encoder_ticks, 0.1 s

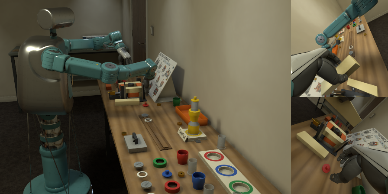R joints 83 20 -73 54 100 -67 -53, 613 -92 103, 0 -1 -100, 20 98 -1, 49, tips 15 15 125, 21 78 126, 4 79 125. L joints 94 21 -72 99 77 -72 22, 486 -31 243, -3 -2 -100, -56 83 0, 34, tips 16 -22 124, 21 -72 125, 4 -72 125. Torso joints 290. Base. Camera 182 -1869 699, 22 92 -32, 97 -23 -1
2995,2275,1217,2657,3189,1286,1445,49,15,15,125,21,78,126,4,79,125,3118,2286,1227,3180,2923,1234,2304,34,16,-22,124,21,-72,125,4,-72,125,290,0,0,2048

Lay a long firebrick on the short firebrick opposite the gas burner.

2995,2275,1217,2657,3189,1286,1445,49,15,15,125,21,78,126,4,79,125,3118,2328,1231,3158,2894,1225,2347,20,18,-46,118,20,-56,121,4,-64,123,290,0,0,2048
